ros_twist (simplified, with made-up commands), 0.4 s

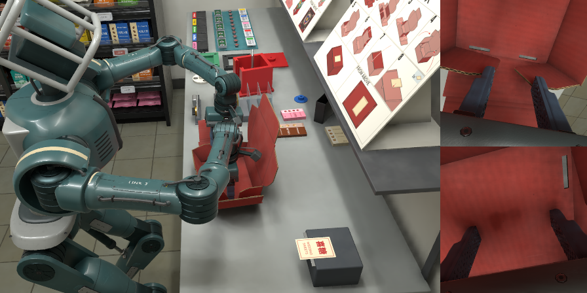R 450 -38 15, 0 0 -100, 0 -100 0, 80. L 452 109 83, -14 1 -99, -99 -1 14, 43. Base. Camera 325 -922 889, 9 78 -62, 99 -15 -4

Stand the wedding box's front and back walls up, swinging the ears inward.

right_twist: {linear: {x: 0.000, y: 0.000, z: 0.000}, angular: {x: 0.00, y: 0.00, z: 0.00}}
right_gripper: {position: 0.080}
left_twist: {linear: {x: 0.017, y: -0.005, z: -0.027}, angular: {x: 0.00, y: -0.35, z: -0.01}}
left_gripper: {position: 0.020}
cmd_vel: {linear: {x: 0.000, y: 0.000}, angular: {z: 0.000}}
